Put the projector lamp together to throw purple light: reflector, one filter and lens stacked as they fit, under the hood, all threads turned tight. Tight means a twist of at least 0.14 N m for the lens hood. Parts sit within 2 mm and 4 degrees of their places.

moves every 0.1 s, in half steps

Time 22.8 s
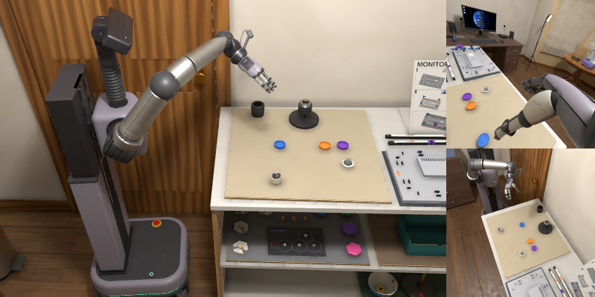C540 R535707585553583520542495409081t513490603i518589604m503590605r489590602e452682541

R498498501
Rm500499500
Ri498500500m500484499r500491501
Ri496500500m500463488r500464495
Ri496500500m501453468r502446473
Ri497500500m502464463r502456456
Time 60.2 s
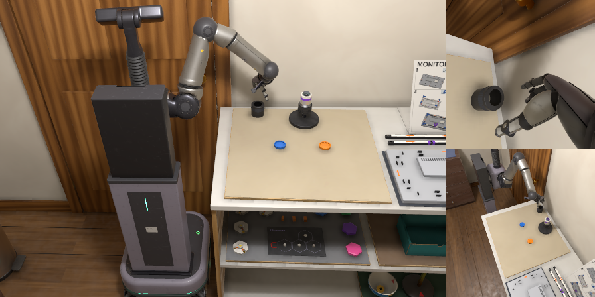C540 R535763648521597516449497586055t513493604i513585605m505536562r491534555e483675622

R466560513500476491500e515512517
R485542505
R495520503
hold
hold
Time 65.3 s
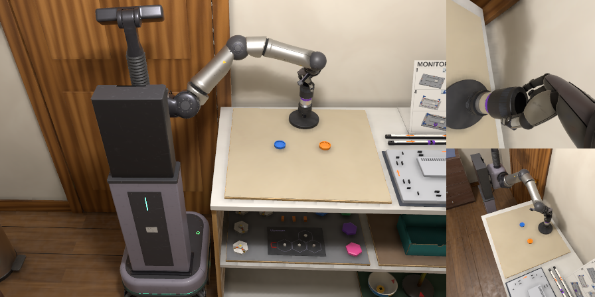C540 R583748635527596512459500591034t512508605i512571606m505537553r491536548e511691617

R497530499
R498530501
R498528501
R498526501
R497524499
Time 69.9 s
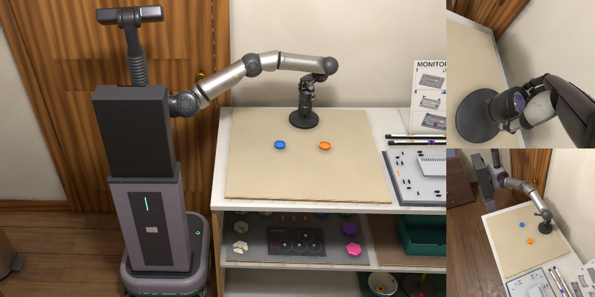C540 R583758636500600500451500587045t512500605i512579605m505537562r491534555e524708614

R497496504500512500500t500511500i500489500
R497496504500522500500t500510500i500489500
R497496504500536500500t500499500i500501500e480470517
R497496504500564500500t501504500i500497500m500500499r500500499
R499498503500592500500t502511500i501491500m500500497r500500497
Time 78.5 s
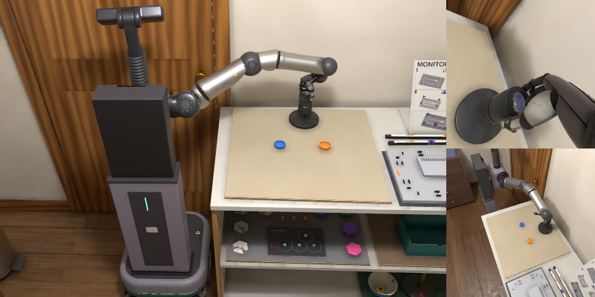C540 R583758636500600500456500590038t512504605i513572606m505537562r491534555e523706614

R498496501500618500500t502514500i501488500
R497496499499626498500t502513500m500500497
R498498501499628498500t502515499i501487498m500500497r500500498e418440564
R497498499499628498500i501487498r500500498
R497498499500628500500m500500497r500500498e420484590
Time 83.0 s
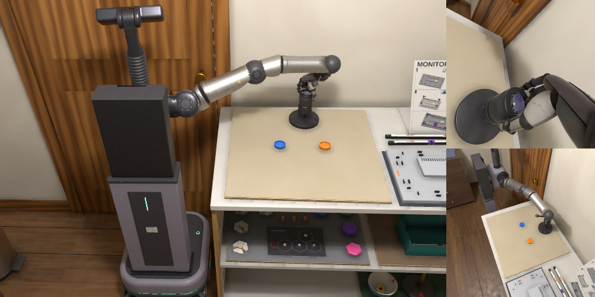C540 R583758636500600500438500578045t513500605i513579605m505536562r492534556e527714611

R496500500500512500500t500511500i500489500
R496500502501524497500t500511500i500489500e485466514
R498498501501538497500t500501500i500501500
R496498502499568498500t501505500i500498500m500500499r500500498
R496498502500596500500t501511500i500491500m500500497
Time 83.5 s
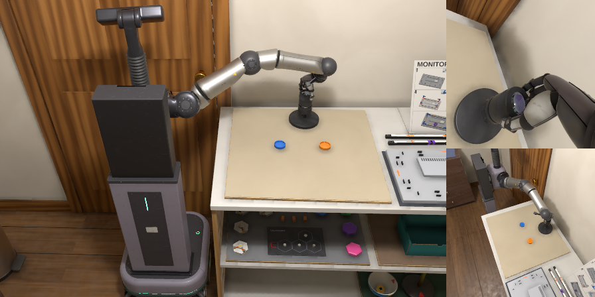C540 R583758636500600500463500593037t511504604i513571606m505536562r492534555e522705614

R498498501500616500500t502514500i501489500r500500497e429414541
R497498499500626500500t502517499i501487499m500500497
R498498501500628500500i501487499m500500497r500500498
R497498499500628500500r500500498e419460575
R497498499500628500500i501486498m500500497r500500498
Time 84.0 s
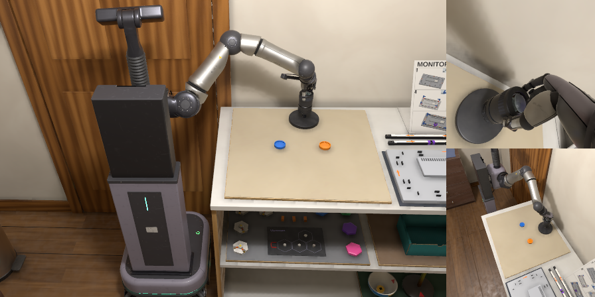C540 R583758636500600500553500585034t511507605i513571606m505537557r492534551e506690624

R497498499498628501500r500500498
R497498499498626501500e425534610
R497498499499620498500t502513499i501485499m500500498r500501498
R498498501499584498500
R498498501499544498500
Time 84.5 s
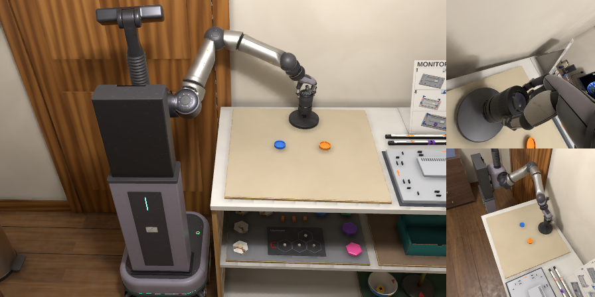C540 R583758636500600500598500521034t512508605i513572605m506537554r492535549e491696646

Ri501484499m500501499r500501498
hold
hold
R497496499500496500500t501510499i501488499
R497496499500490500500t500503500i500496500
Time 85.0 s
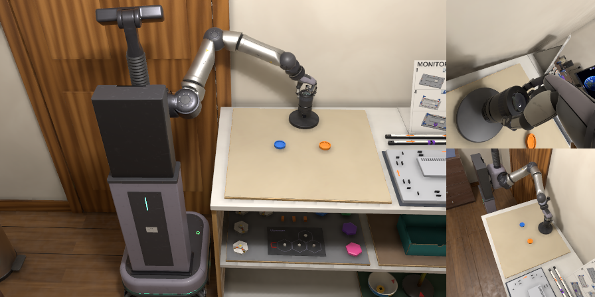C540 R583758636500600500599500516035t512507604i513572605m505538553r491536547e490697647

R497496499500480500500t500499500i500501500r500500501
R497496499500464500500t500498500i500502500e518476469
R497496499500432500500t499497500i500503500
R498498501500402500500t499496500i500504500
R498498501502382499500t500494500i500505500m500499504r500499503e571470397
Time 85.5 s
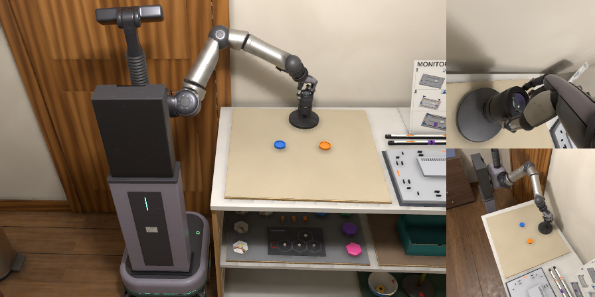C540 R583758636500600499582501558041t512503604i513577605m505537553r491536548e496690637

R498498501502374499500m500499506r500498505
R497498499502372499500m500499506r500498506
R497498499502372499500t501499500m500500505e585538424
R497498499500372500500r500500503
R497500499500374500500m500500502
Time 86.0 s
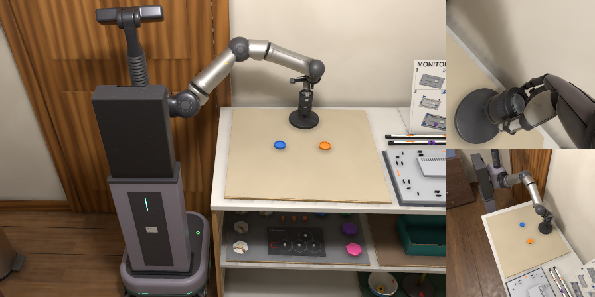C540 R583758636500600500498500600046t513499604i513579605m505536561r492534555e513694619

R496500500500384500500
R497498499500396500500m500500501
R496496497500416500500
R496498497500448500500
hold
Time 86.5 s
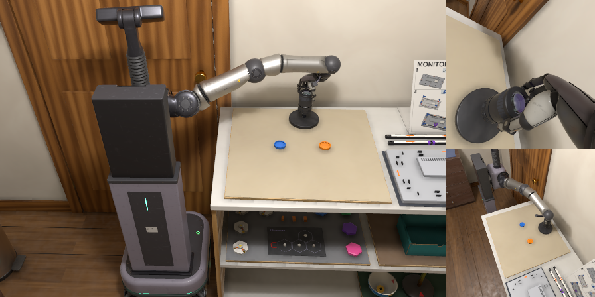C540 R583758636500600500438500578046t513499604i513579605m505536562r492534555e526713612

hold
hold
R496498502500500500500
hold
hold
R497498499500504500500t500507500i500493500
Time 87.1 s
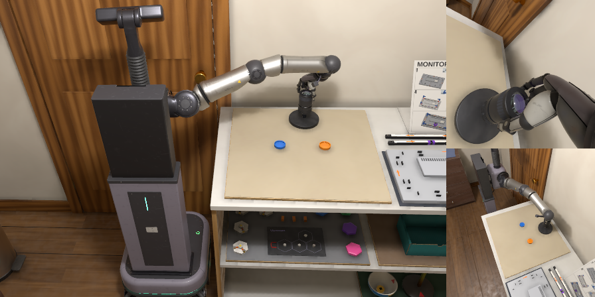C540 R583758636500600500437500578046t513499604i513579605m505536562r492534555e527714611

R498498501500512500500t500512500i500488500
R498498501500524500500t500512500i500488500
R496498502500538500500t500501500i500499500e478454514
R496498502502568499500t500506500i500495500m500500498r500500499
R496498502500598500500t501512500i501490500m500500497r500500497
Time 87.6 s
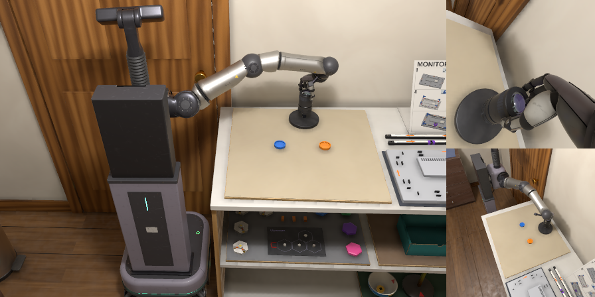C540 R583758636500600500456500590037t512504604i513571605m505536562r492534555e523706613

R497498499500618500500t502515500i501489500e428410539
R497498499499626498500t503518499i501487499m500500497
R498498501499626498500m500500497r500500498
R498498501499628498500t503516499r500500498e418458573
R497498499500626500500m500500497r500500498
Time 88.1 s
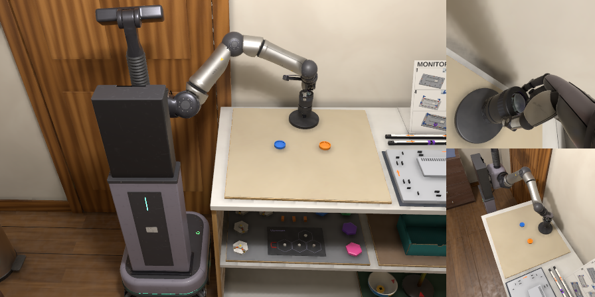C540 R583758636500600500545500589035t512506605i513571606m506536557r492534551e506689624

R497498499500628500500r500500498e422506602
R497498499500628500500
R498498501500620500500t503514499i501485499m500500498r500501498
R498498501499584498500
hold
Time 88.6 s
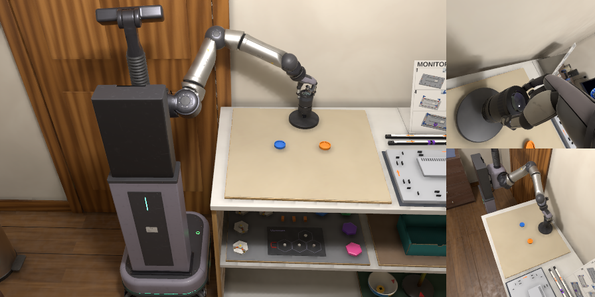C540 R583758636500600500598500521034t513507605i513572606m506537554r492535549e491695645

Rm500501499r500501499
R498498501500502500500
hold
hold
R498498501500496500500t501511499i501488499
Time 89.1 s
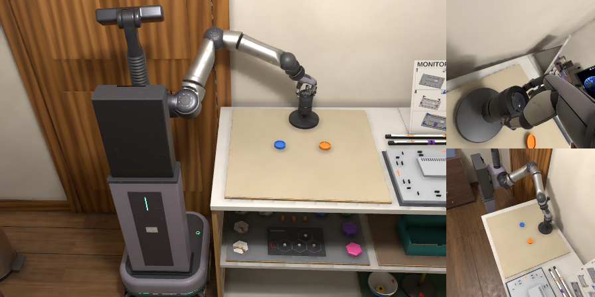C540 R583758636500600500599500516035t513507605i513572606m506537553r492536548e490696646

R498500501500492500500t500504500i500496500
R499500503500480500500t500499500i500501500e511490486
R498498501500464500500t500498500i500502500
R498498501500432500500t500497500i500503500
R497498499500404500500t500496500i500504500e555460409
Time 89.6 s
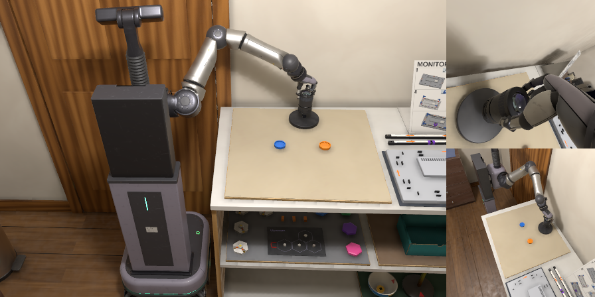C540 R583758636500600499593500536039t513505605i513574606m506537553r492536548e493692641

R497498499500382500500t500495500i500505500m500499504r500499503
R497498499500374500500m500499506r500498505
R498498501502372499500m500499506r500498506e583518411
R498498501502372499500m500500505r500499505
R497500499502374499500t499500500m500500504
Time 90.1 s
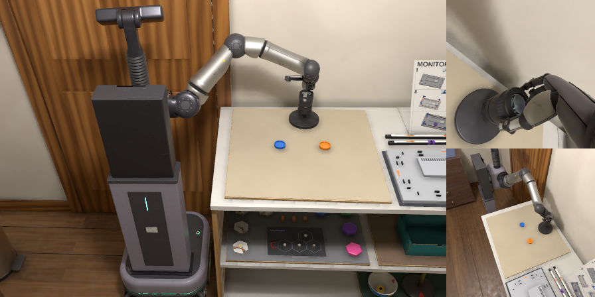C540 R583758637500600500518500598045t513499605i513579606m506536560r492533554e510691621

R497500499500376500500
R496500497500386500500e573592463
R496498500500396500500
R496498500500414500500
R496498500500446500500
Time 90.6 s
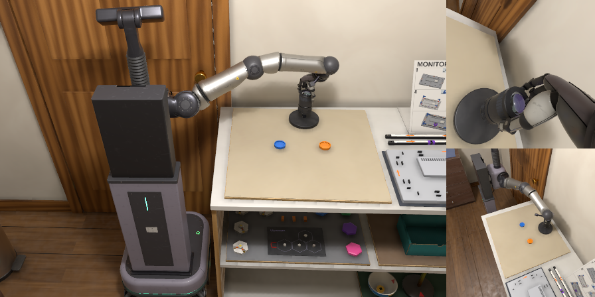C540 R583758637500600500442500581045t512500605i513579606m506536562r492534555e525710612

R496498497
hold
hold
hold
R497498499500506500500t500506500i500494500
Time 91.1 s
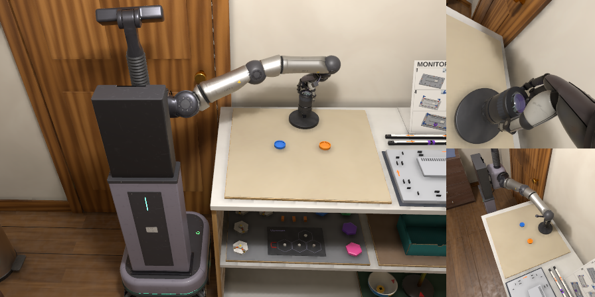C540 R583758636500600500437500578045t512500605i513579606m506536562r492534555e527714611

R497498499500512500500t500511500i500489500
R496496500500524500500t500511500i500489500
R496496502500538500500t500499500i500501500
R496496502500568500500t501504500i500498500m500500499
R496498502500598500500t502510500i501492500m500500497r500500498e440410528
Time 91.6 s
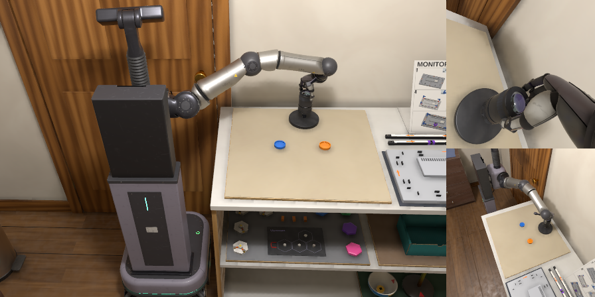C540 R583758637500600500463500593037t511504605i513571606m506536562r492534555e523706612

R497498499500618500500t502514500i501488500
R497496499499626498500m500500497r500500497
R497498499499628498500t503516499i501487499m500500497e419438561
R497498499499628498500r500500498
R497498499500628500500m500500497r500500498
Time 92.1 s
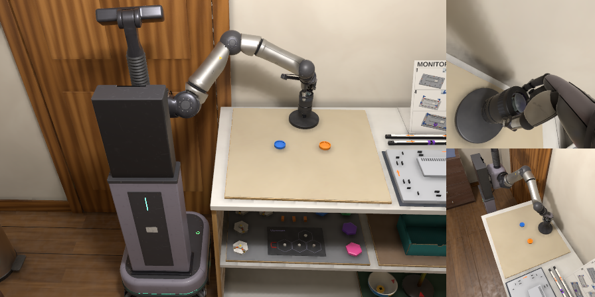C540 R583758636500600500545500589035t511506605i513571606m506536557r492534552e506689623

R497498499500626500500t503514499i501486498r500500498e422504602
R497498499500626500500
R498498501499620498500t502513499m500500498r500501498
R496496502499586498500
hold
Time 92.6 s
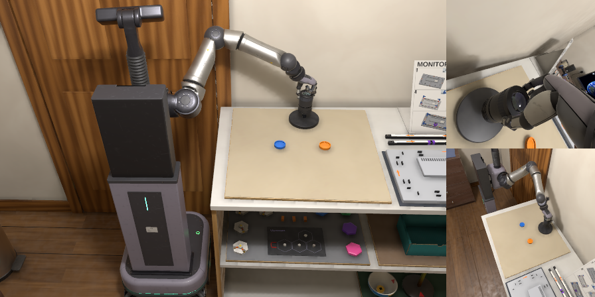C540 R583758636500600500598500517034t512507605i513572605m506536554r492535549e491694645

Rt501512499m500501499r500501498
hold
hold
R498496501500496500500t501509500i501488500r500501500
R498496501500490500500t500503500i500496500r500500501
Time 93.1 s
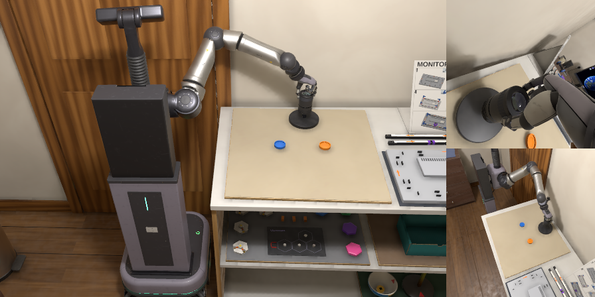C540 R583758636500600500599500515035t511507605i513572605m506537553r492536547e490696646

R496496502500480500500t500499500i500501500e510488484
R496496502500464500500t500498500i500502500
R496498502500434500500t500497500i500503500
R497498499500402500500t500496500i500504500e556458407
R499498498500382500500t500495500i500505500m500499504r500499503
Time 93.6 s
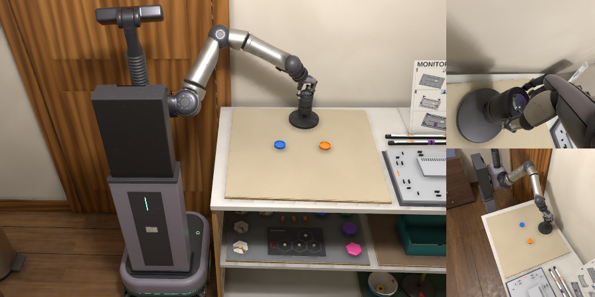C540 R583758637500600499587501549040t511503605i513575605m506537553r492535548e495689636

R499498498502374499500t501496500m500499506r500499505
R498500501502372499500m500499506e583520411
R496500500502372499500m500500505r500499504
R496500500500372500500r500499503
R497498499500374500500m500500502
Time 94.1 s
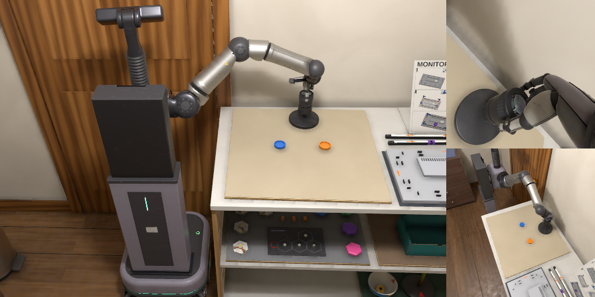C540 R583758637500600500508500600046t512499605i513579605m506536561r492534554e513693617

R497498499500382500500
R497498499500392500500m500500501
R496498497500414500500
R496498497500450500500
hold
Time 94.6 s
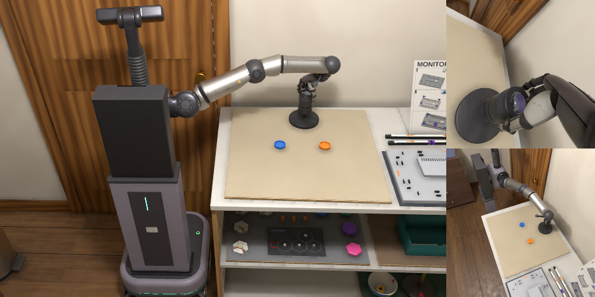C540 R583758636500600500438500578046t512499605i513579605m506536562r492533555e527713611

hold
hold
R498498501500500500500
hold
hold
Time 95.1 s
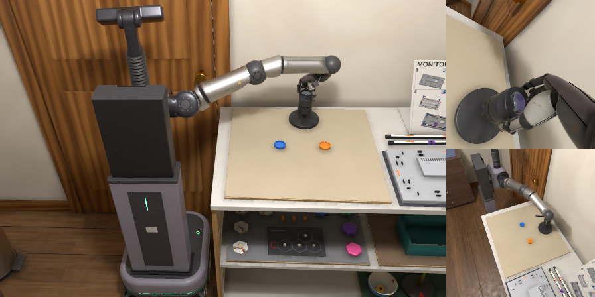C540 R583758636500600500437500578046t512499605i513579605m506536562r492533555e527714611

R496498500
hold
hold
hold
R497500499500504500500t500507500i500493500
R497500499500512500500t500511500i500489500
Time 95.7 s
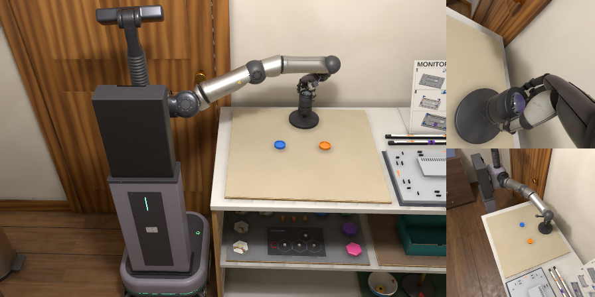C540 R583758636500600500437500578045t512499605i513579605m506536562r492533555e527714611

R497500499500524500500t500511500i500489500e487470509
R496498502500538500500t500499500i500501500
R496498502500568500500t501504500i500497500m500500499r500501499
R496498502500598500500t502510500i501491500m500500497r500500498
R497498499500618500500t502514500i501488500r500500497e428408534
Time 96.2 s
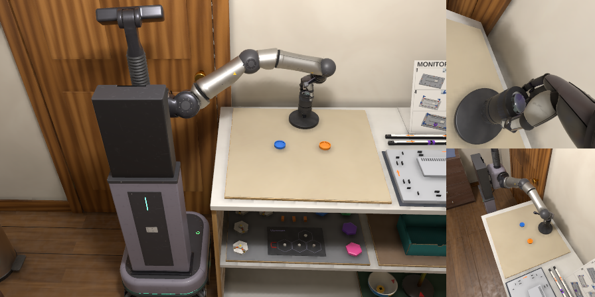C540 R583759637500600500471500596036t511504605i513571606m506536561r492534554e520701613

R497496499499626498500t502516499i501486499m500500497
R497498499499626498500m500500497r500500498
R497498499500628500500r500500498e418456573
R497498499500628500500m500500497r500500498
R497498499498628501500r500500498
